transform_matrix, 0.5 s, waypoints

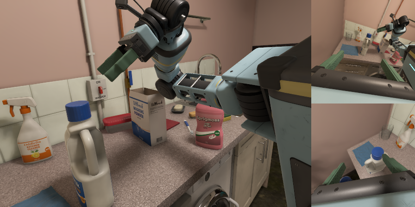R 381 -380 365, 79 0 -61, 2 -100 3, 110. L 407 98 333, 21 -96 -19, -97 -22 7, 110. Camera 433 37 400, -35 -89 -28, -92 38 -6
right matrix: 0.614 0.022 0.789 0.381 0.034 -0.999 0.001 -0.380 0.789 0.026 -0.614 0.365; gripper: 0.110
left matrix: 0.107 -0.972 0.209 0.407 -0.166 -0.224 -0.960 0.098 0.980 0.068 -0.186 0.333; gripper: 0.110

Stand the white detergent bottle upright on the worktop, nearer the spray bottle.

right matrix: 0.657 -0.222 0.721 0.406 -0.156 -0.975 -0.158 -0.399 0.738 -0.009 -0.675 0.337
left matrix: 0.107 -0.972 0.208 0.407 -0.166 -0.224 -0.960 0.097 0.980 0.068 -0.185 0.332
